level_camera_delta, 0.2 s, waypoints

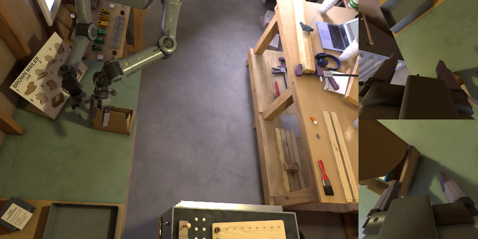R -347 1298 634, 32 89 -33, -91 18 -38, 94. L -238 1095 494, -10 72 -69, -71 43 56, 89. Base. Camera 2238, 13 89 43, 99 -15 0

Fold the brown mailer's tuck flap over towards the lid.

R500508502500501503500 L513509591500499501500 B500500500
